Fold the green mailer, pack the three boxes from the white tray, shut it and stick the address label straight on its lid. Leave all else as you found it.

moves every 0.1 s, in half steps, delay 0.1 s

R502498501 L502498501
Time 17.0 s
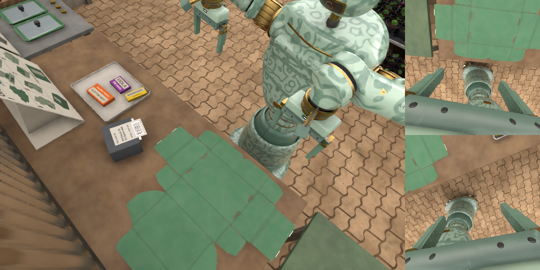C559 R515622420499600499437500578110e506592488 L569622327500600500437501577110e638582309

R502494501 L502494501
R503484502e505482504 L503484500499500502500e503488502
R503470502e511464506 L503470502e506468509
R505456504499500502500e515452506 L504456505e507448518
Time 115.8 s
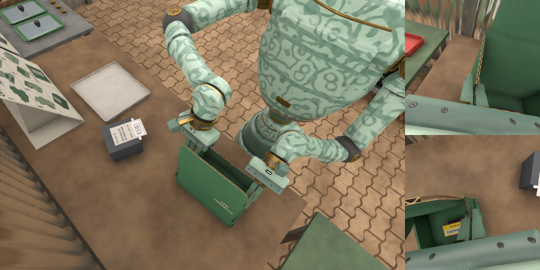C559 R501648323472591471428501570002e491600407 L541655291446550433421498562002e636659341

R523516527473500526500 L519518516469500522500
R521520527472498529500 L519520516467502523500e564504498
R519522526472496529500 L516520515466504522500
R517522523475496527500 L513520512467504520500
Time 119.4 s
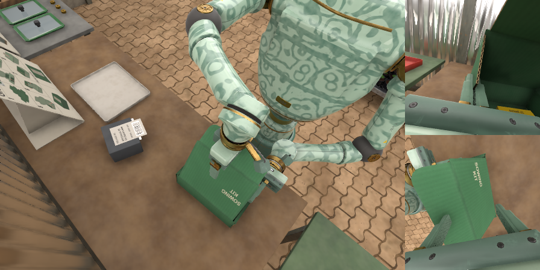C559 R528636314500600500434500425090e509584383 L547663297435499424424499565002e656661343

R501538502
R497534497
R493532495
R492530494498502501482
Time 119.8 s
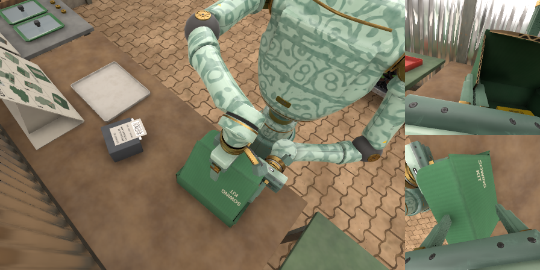C559 R529643314501600501435501424090e508589384 L547663297435500424424499565002e656661343

R496524498
R501520504497502503465
R508516509
R508514512495500504492
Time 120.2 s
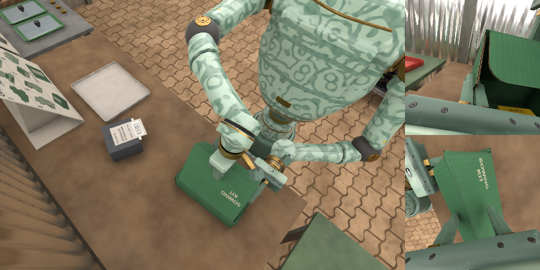C559 R529648314501600500434501425050e508591384 L547663296436500423423500564002e655661343

R502514506489500509500
R497512500483500514490 L501498502500502500500
R493512495480502517490e485498513
R495512497482502516500
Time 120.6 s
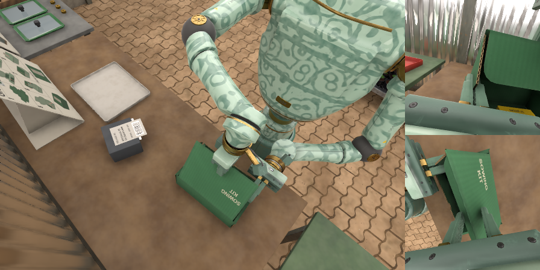C559 R529649315494600493435491425034e506592386 L547663297435500424424500565002e656661343

R496510498489500509500 L500498500
hold
hold
hold
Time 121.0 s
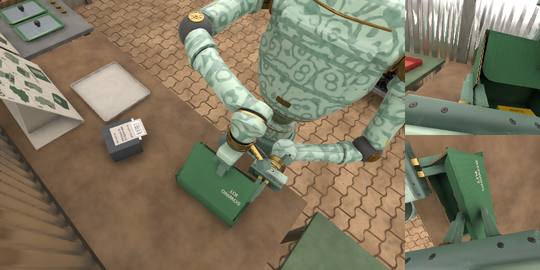C559 R529650314487598484436479426033e504591388 L547663297435500424424500565002e656661342

L500498500500500500518
hold
hold
hold
L504502507
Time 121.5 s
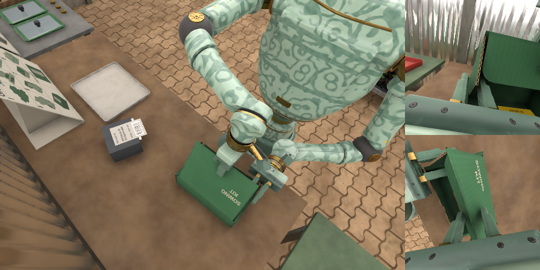C559 R529650314487598484436479426033e504591388 L547663297435500424424500565020e656661342

L510500521
L523500536500502500500
L535500547
L543500553e544498523
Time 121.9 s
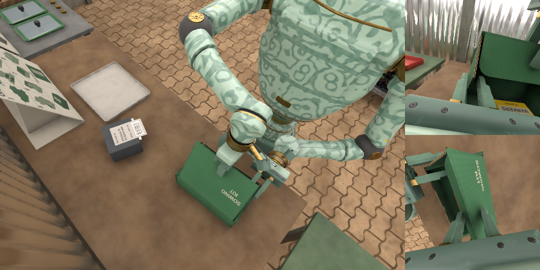C559 R529650314487598484436480426033e504592388 L552663304434500425425500566020e661662346

L546498553
L549488529501512489492
L555468490503536466500e598442408
R496506501498502504500 L545454464502556451496e599396336
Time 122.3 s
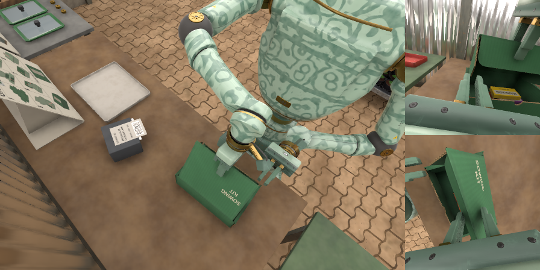C559 R529650314487598484436479426033e504592388 L561661310429505429429504571012e670660348

R495512504492502509500 L521456463503562445500e562364315
R494516508486500512500 L501464470506560445500
R496522511483500514500 L492470472504554449500
R500524513482502518500 L492472472505550454500
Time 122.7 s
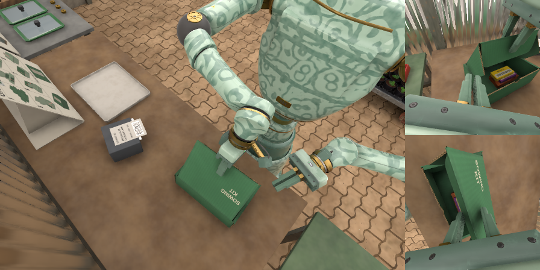C559 R529652315480595477437470428034e502592389 L565653304414537465472522593006e684635313

R507524515482500518500 L491474474505548456494
R506524513480500517500 L486476475505546456500
R506526513482500516500 L480478480505546456500
R508528512480500517500 L468482488506550455500
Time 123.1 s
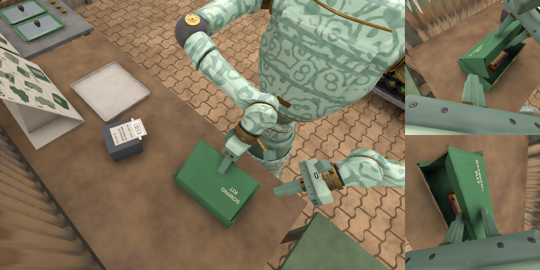C559 R530656318468588464442452434034e501595391 L562649299424565494512523597000e678611296

R506530510479500518500 L440494501507560447500
R506530510477500520500 L420510521507562444500
R503528510479500518500 L419528544505552454500
R502526509483500514500 L438540548502534469500
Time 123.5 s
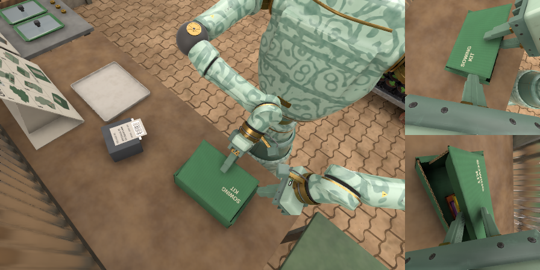C559 R532663320456574449451433444034e502601391 L547651302461589525560504580000e642602289

R502518506488500510500 L471526530501516486500
R504512505492500507500 L495514512
L505520506
L508532509
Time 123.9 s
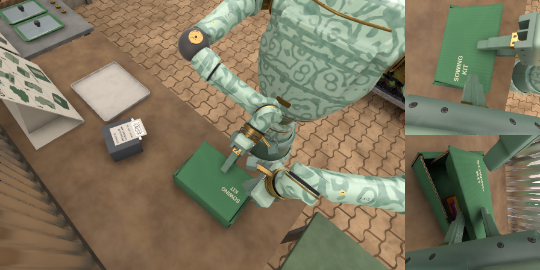C559 R533665320452568445455427449034e503604391 L544655307468591528566500575000e634603290

L508528509
R503502503500500500517 L507518505
R505504509
R509500513500500500503
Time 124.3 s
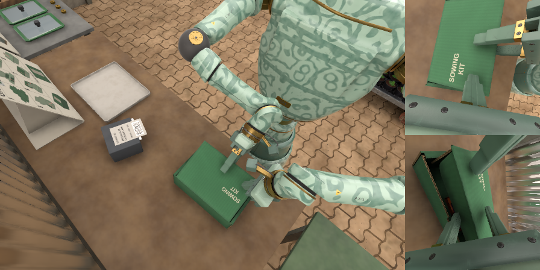C559 R533666321452568445455427449051e503605391 L545660308468591528566500575000e636606291

R517486520
R523470527 L503504503
R531454536e502480493 L505514506
R533454538 L508526509
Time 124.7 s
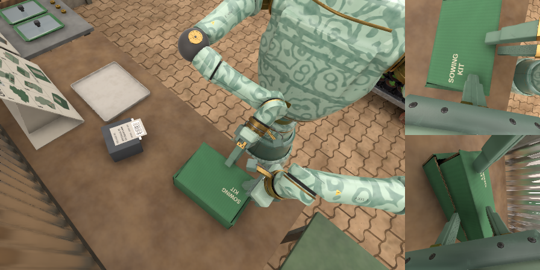C559 R537662326452568445455427449053e503604391 L545661308468591528566500575000e636606291

R521470521 L508534509
L507538508
L504534505
R500500500 L504528505
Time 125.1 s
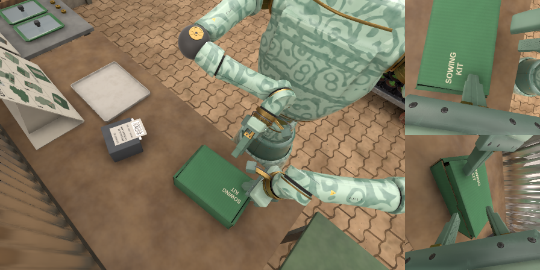C559 R541657330452568445455427449053e503601390 L546668310468590528566500575000e637610291

L503522503
L501518502
L501510502
hold
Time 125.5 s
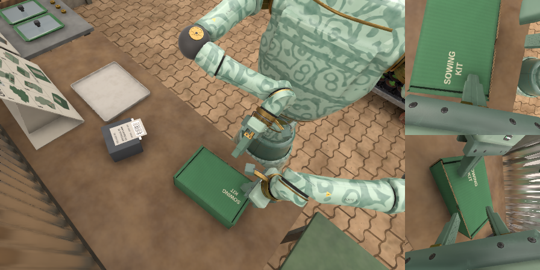C559 R541657330452568445455427449053e503601390 L547671310467590528566501575000e637612292

hold
hold
R498466501 L503472500
R492436499497498497492 L506440498500498497500
R465436496491484487500 L522420492498486494500
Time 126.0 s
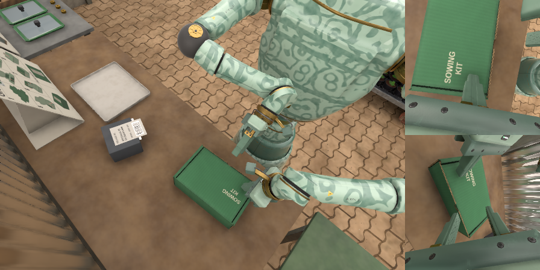C559 R540652330452568444455427449052e503600390 L547668310468591528566500575000e637612292

R437458494483470475491 L546426486495472488500
R420478493478462469500 L567434479493462485500
R418490491474458467494e429522669 L578442475493456482500
R423494493474458470500e454518655 L587448472494454481500
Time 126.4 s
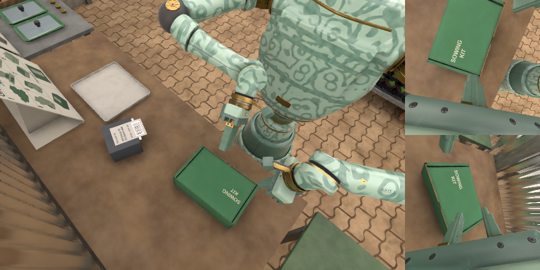C559 R525644328483566427453430447030e485598420 L560652305472595515544499590000e648598287

R428494496477462473500e474500620 L587452472494454481500
R451494498483476483500 L581454475493458482500
L571460478494462484500
R497500500 L545474485498476489500
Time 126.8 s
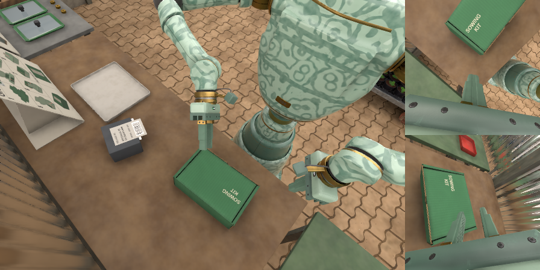C559 R514643327505558419454429447030e481598436 L577643300480598503514500599000e660588287

L519490494
L503498500500498497500
hold
hold
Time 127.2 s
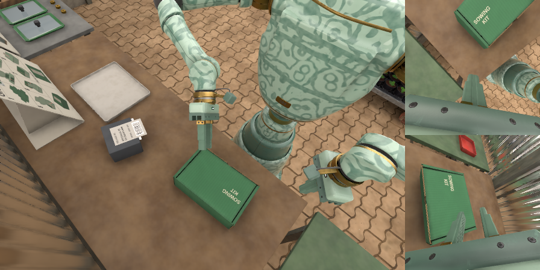C559 R514643327505558419453429447030e481598436 L579641299483598502510500599000e661587287

R483506523497504505500
R460514548494510511500
R445520565489514515500
R442522571489516518500
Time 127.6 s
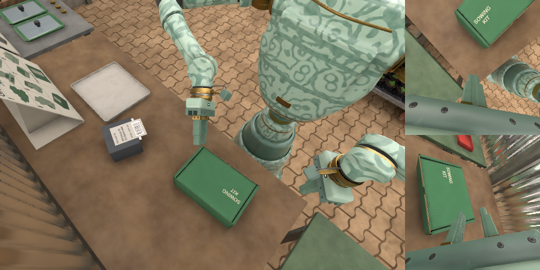C559 R509645333498555417455425451030e481600442 L579641299483598502510500599000e661587287

R439524573489518518500
R436524573489518518500
R433524579487518519500
R431524583487518519500
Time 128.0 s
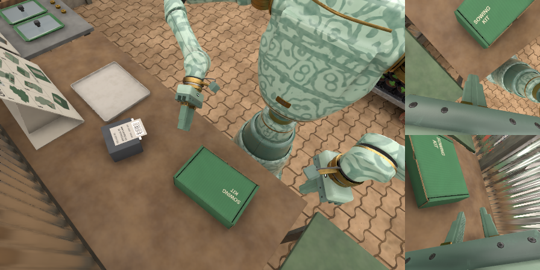C559 R496651349481547414460416463030e484605461 L579641299483598502510500599000e661587287

R431524583487518519500
R430524581487520522500
R432524580487518522500e521488548
R435524577487518519500
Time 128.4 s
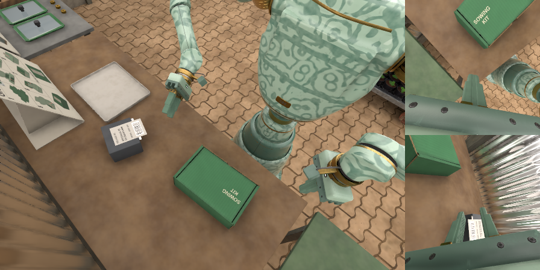C559 R479657369461533414470407478030e491604479 L579641299483598502510500599000e661587287

R436530563489516518500
R437540541490514513500
R453548504494508508500
R468548475
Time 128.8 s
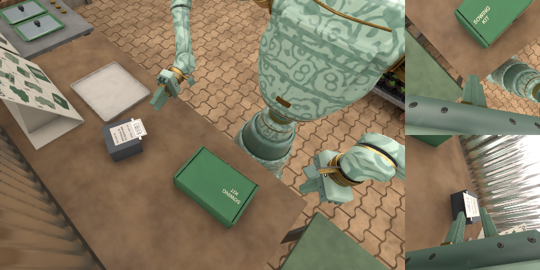C559 R466665377451523416477404487030e492607480 L579641299483598502510500599000e661587287

R483530475
hold
hold
hold
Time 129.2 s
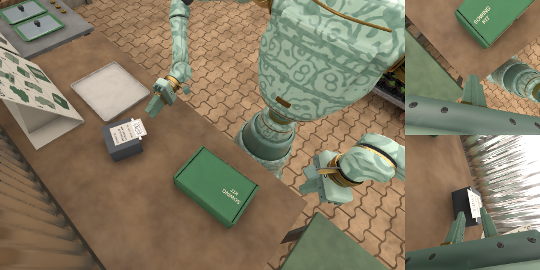C559 R464669374450523416477403487030e492611477 L579641299483598502510500599000e661587287

R492508478500504500500
R483514459500508500500
R478514453
R477510461e494518463
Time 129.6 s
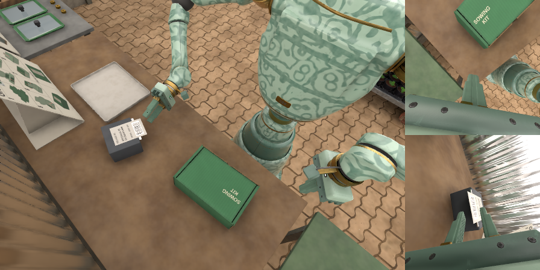C559 R462671369447523418477403488030e492615473 L579641299483599502510500599000e661587287

R482508473e494510471
R487506482
R494504490
hold
